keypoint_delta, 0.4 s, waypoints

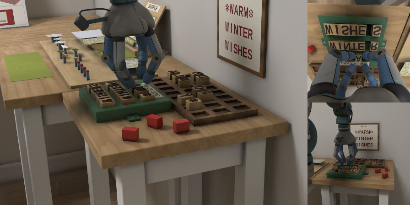R -51 281 992, 8 100 3, 40 -6 92, 35, tips 0 -27 157, 27 0 157, 0 27 157, -27 0 157. Base. Camera 337, -1 33 94, 100 4 0

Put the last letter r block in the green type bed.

R550490480511498525489502475t500508497i487500494m500486494r513500494 B500500500
